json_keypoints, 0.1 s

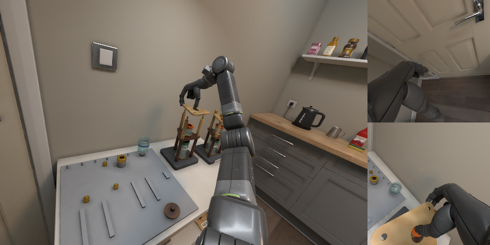R 351 -706 328, 0 2 -100, 98 -22 0, 54, tips 18 8 125, 21 78 126, 3 77 126, -10 40 66, -22 40 59. L 568 79 383, 0 0 -100, -100 0 0, 96, tips 15 12 123, 21 -106 124, 4 -106 125, -13 -107 122, -28 -104 102. Base. Head -68 17. Camera 160 -90 499, 27 -89 -37, -90 -37 23
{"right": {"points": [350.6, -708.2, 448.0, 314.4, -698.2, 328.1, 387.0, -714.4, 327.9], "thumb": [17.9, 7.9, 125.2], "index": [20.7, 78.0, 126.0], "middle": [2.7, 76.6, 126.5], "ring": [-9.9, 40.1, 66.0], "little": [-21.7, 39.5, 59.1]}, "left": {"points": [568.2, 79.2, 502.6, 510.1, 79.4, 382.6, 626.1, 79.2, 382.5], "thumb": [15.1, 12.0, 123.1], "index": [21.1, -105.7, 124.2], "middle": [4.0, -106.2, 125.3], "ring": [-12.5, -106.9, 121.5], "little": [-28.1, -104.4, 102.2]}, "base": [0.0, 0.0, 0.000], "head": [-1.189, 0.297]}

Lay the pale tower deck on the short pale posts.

{"right": {"points": [359.7, -749.8, 445.4, 331.8, -739.5, 325.4, 387.3, -760.9, 325.4], "thumb": [18.0, 28.6, 123.8], "index": [20.4, 67.1, 124.6], "middle": [3.9, 65.9, 124.2], "ring": [-9.9, 40.2, 65.6], "little": [-21.5, 39.5, 59.1]}, "left": {"points": [568.4, 79.2, 502.5, 510.2, 79.3, 382.6, 626.2, 79.2, 382.4]}, "head": [-1.186, 0.298]}
